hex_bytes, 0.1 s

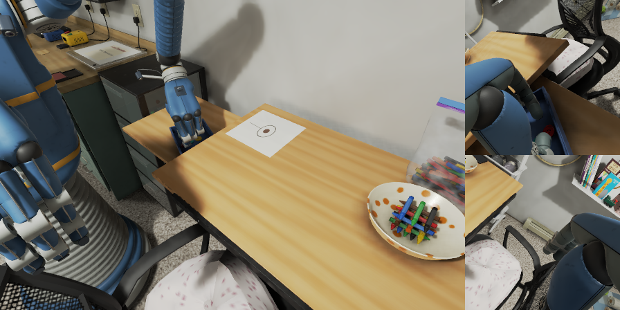R -310 313 261, 0 100 0, 72 0 -69, 154, tips 26 -17 196, 37 167 199, 7 168 200, -22 168 194. L -201 572 760, 3 100 -7, -40 7 91, 15, tips 29 -46 176, 31 -104 179, 11 -70 119, -19 -65 106. Camera 1371, -3 65 76, 100 4 0

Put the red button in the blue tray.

7FF8008008008008000008008008008008008008008008008008008008007EC6FB800800800E75800800800800800800800800800800800800
